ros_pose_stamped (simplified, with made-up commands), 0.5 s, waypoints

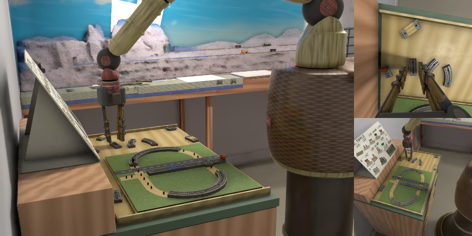R 749 -87 50, -1 1 -100, -88 -47 1, 33. Base. Camera 596 1295 468, -5 -97 -25, -100 6 -3
pose: {position: {x: 0.7487, y: -0.0868, z: 0.0498}, orientation: {x: -0.857, y: 0.515, z: 0.007, w: 0.000}}
gripper: {position: 0.0330}
base: {forward: 0.0000, left: 0.0000, turn_left: 0.000}

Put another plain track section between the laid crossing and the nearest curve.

pose: {position: {x: 0.7487, y: -0.0868, z: 0.0438}, orientation: {x: -0.858, y: 0.513, z: 0.003, w: -0.001}}
base: {forward: -0.0004, left: 0.0003, turn_left: 0.000}
